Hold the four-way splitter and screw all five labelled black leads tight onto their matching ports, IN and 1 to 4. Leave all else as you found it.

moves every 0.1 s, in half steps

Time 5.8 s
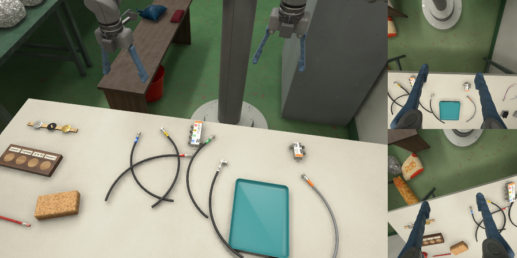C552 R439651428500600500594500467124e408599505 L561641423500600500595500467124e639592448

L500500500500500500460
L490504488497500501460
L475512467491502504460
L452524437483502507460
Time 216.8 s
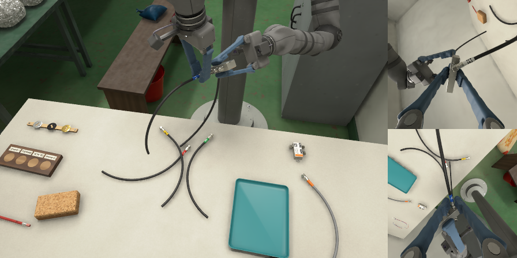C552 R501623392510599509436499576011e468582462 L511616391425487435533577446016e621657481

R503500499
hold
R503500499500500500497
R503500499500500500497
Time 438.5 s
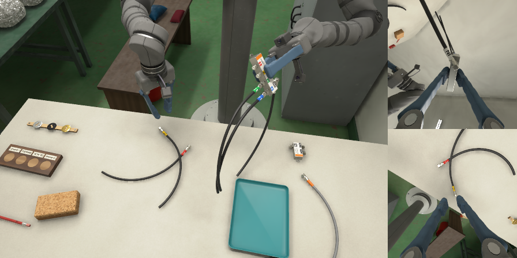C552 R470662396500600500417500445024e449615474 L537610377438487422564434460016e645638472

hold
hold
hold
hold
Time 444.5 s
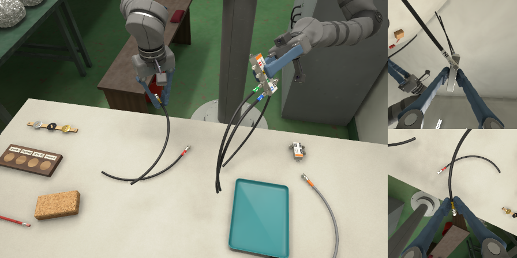C552 R471645391498600498409498458006e451605469 L537610377438487422564434460016e645638472

R513394493495570502500 L455500526500508500500
R514400494495572502500 L421498545500516500500
R514402494495572502500 L393498559500522500500e458500476
R514404494495572502500 L376498571500526500500e449500472
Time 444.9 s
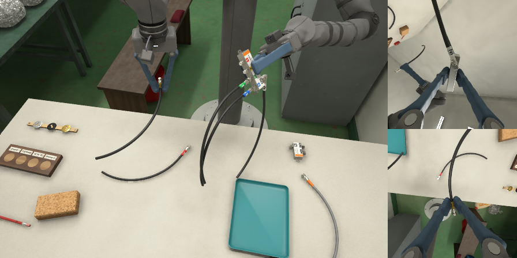C552 R473630390496600496400496494006e451592467 L528610383434487426561434456016e642639471

R515404492493572501500 L372498573500526500500e443500471
R515404492493572501500 L387498566500522500500e448500475
R517404493491570500500 L410500552500518500500
R518400491491570500500 L444500534
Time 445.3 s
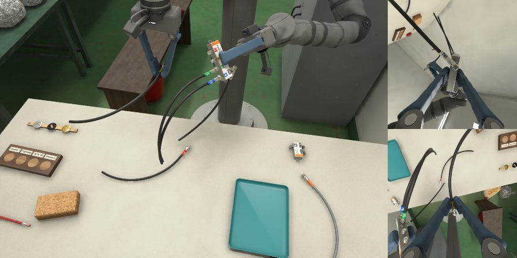C552 R476615389494600495405496532006e453580466 L510610393426487434556434449016e633639467

R521398490491570500500 L471500517
R532398485491568500500
R548406482491564500500
R564454481491554500500
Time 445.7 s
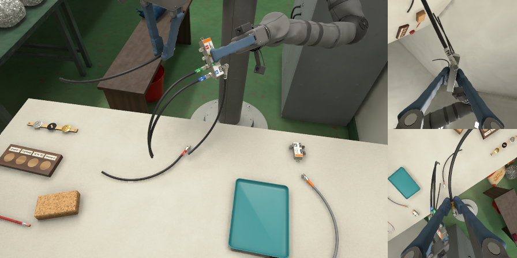C552 R480600387492599493422498563006e460566465 L506610395424488436554434448016e631639466

R574506484493542501500
R564548493
R545562501
R524548506498504499500
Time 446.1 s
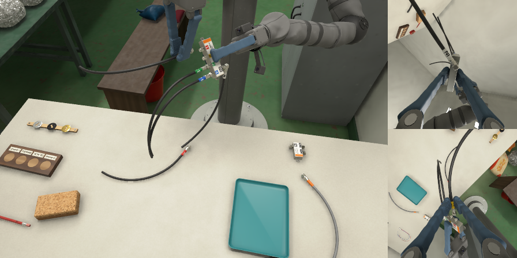C552 R490603385490599492435500576006e466566464 L506610395424488436554434448016e631639466

hold
hold
R502504501
hold
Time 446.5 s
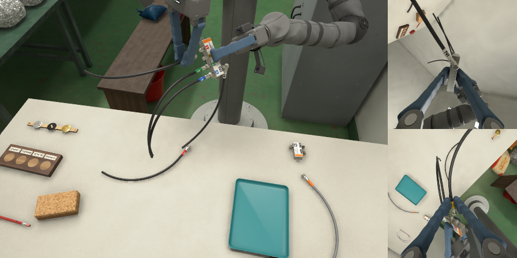C552 R491606386490599491435500576006e465569464 L507610395424488436554434448016e632639466

hold
hold
hold
hold
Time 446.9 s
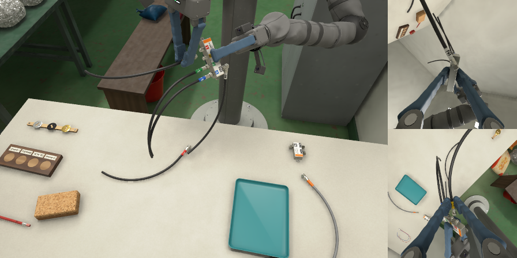C552 R491606386490599491435500576006e465569463 L507610395424488436554434448016e632639466

hold
hold
hold
hold
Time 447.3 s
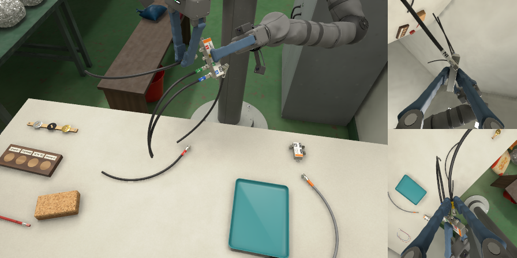C552 R491606386490599491435500576006e465569463 L507610395424488436554434448016e632639466

hold
hold
hold
hold
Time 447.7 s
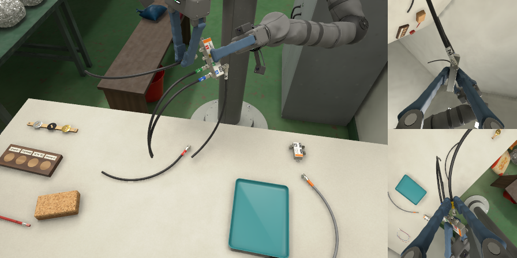C552 R491606386490599491435500576006e465569463 L507610395424488436554434448016e632639466

hold
hold
hold
hold
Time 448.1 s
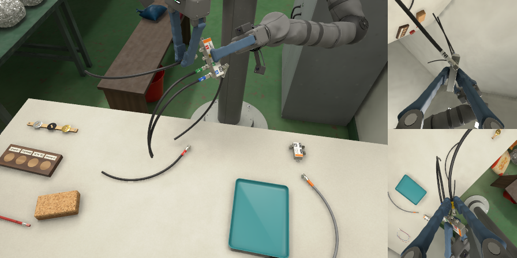C552 R491606386490599491435500576006e465569463 L507610395424488436554434448016e632639466

hold
hold
hold
hold
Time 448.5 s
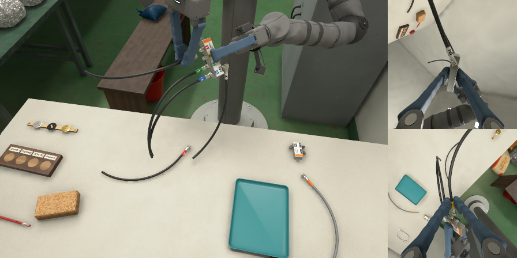C552 R491606386490599491435500576006e465569463 L507610395424488436554434448016e632639466

hold
hold
hold
hold
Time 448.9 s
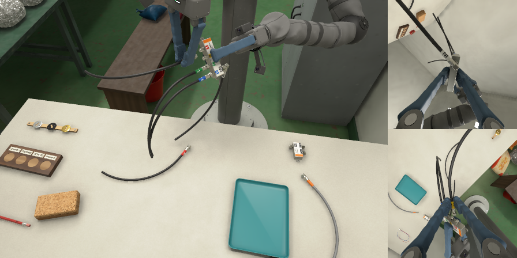C552 R491606386490599491435500576006e465569463 L507610395424488436554434448016e632639466

hold
hold
hold
hold
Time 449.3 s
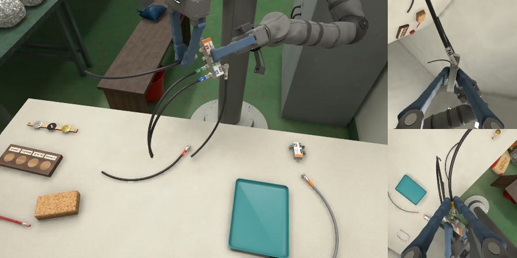C552 R491606386490599491435500576006e465569463 L507610395424488436554434448016e632639466

hold
hold
hold
hold
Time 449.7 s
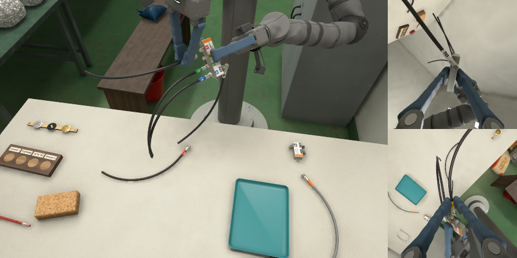C552 R491606386490599491435500576006e465569463 L507610395424488436554434448016e632639466

hold
hold
hold
hold
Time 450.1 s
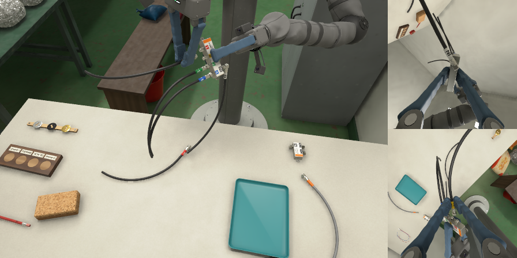C552 R491606386490599491435500576006e465569463 L507610395424488436554434448016e632639466

hold
hold
hold
hold
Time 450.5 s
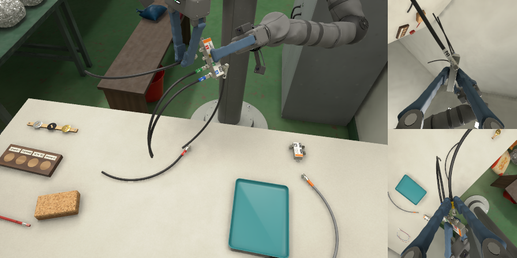C552 R491606386490599491435500576006e465569463 L507610395424488436554434448016e632639466

hold
hold
hold
hold
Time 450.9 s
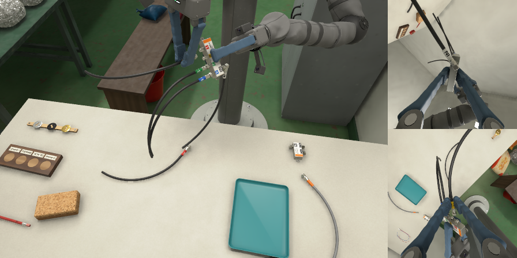C552 R491606386490599491435500576006e465569463 L507610395424488436554434448016e632639466

hold
hold
hold
hold
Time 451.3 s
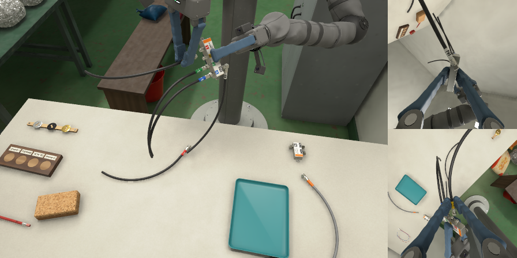C552 R491606386490599491435500576006e465569463 L507610395424488436554434448016e632639466

R509508496
R518514491
R522516493
R517510498
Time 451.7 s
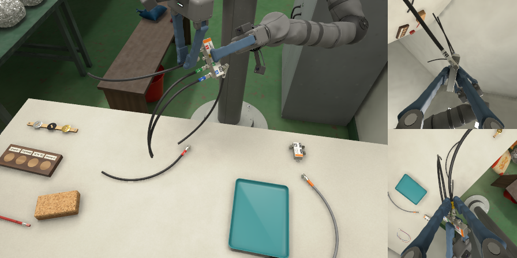C552 R493608385490599492435500576006e467569463 L507610395424488436554434448016e631639466

R511504501
R505502503
hold
hold
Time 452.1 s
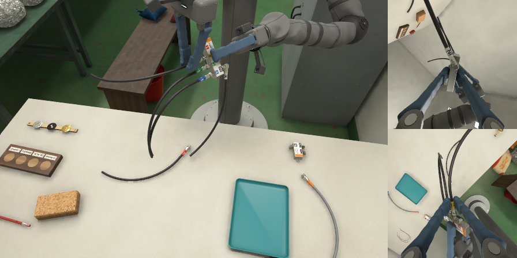C552 R494608385490599491435500576006e467570463 L506610395424488436554434448016e631639466

hold
hold
hold
hold
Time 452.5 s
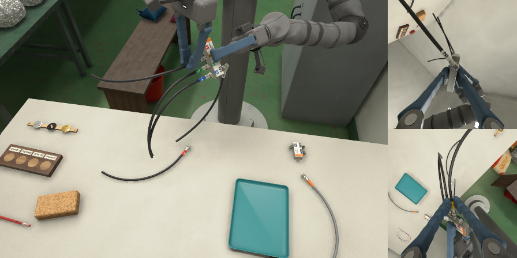C552 R494608385490599491435500576006e467570463 L506610395424488436554434448016e632639466

hold
hold
hold
hold
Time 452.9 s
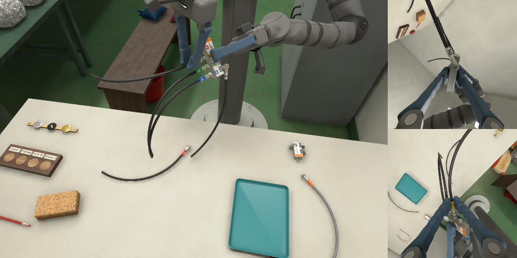C552 R494608385490599491435500576006e467570463 L506610395424488436554434448016e632639466

hold
hold
hold
hold
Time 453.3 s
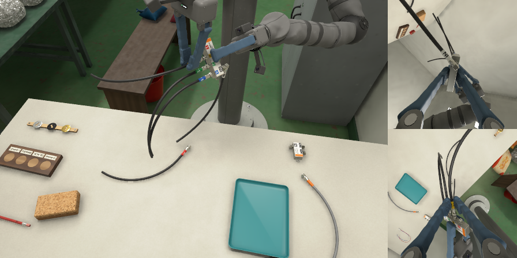C552 R494608385490599491435500576006e467570463 L506610395424488436554434448016e632639466

hold
R502500501
R502502501
R503502504
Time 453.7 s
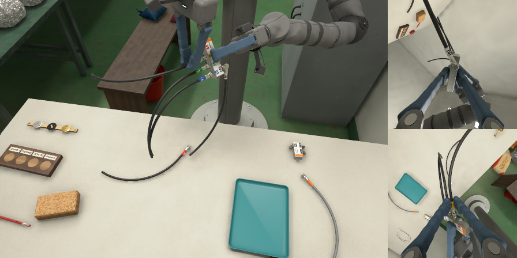C552 R494608385490599491435500576006e467570463 L506610395424488436554434448016e632639466

R503502504
R504502505
R506502505
R508502506
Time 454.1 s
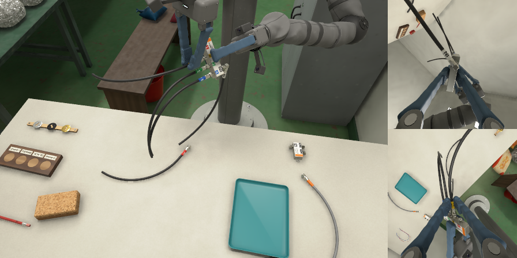C552 R495609386490599491435500576006e466570463 L506610395424488436554434448016e632639466

R508500506
R506500505
R504500505
hold
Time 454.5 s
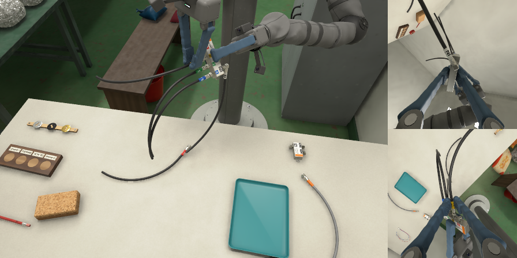C552 R496609387490599491435500576006e466570463 L507610395424487436554434448016e631639466

hold
hold
hold
hold
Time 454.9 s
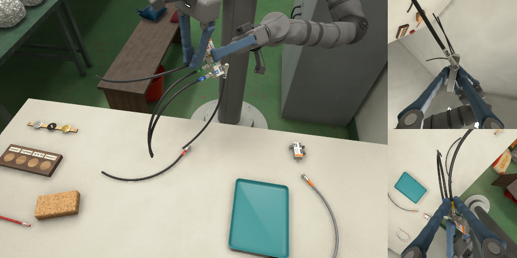C552 R496609387490599491435500576006e466570463 L507610395424487436554434448016e632639466

hold
hold
hold
hold
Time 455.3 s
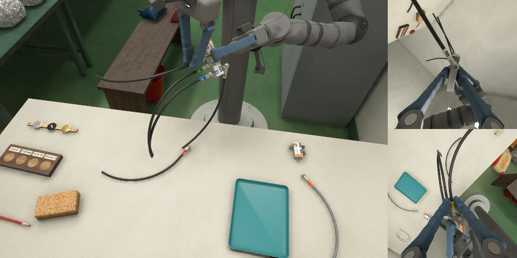C552 R496609387490599491435500576006e466570463 L507610395424487436554434448016e632639466

hold
hold
hold
hold
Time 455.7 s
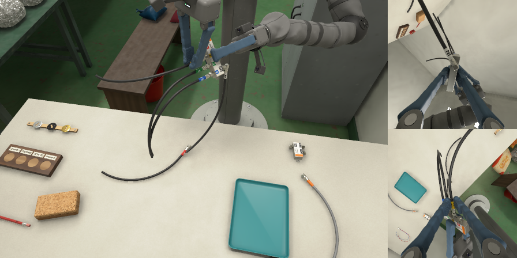C552 R496609387490599491435500576006e466570463 L507610395424487436554434448016e632639466

hold
hold
hold
hold
